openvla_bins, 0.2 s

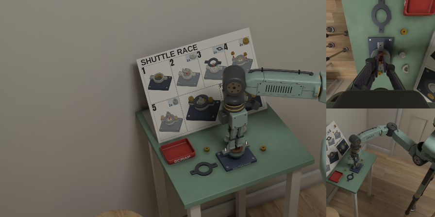R 227 105 1742, 8 76 64, -35 -58 73, 10. Base. Camera 1304, -9 -76 -64

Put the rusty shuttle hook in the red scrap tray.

129 134 133 128 128 128 22 128 128 128
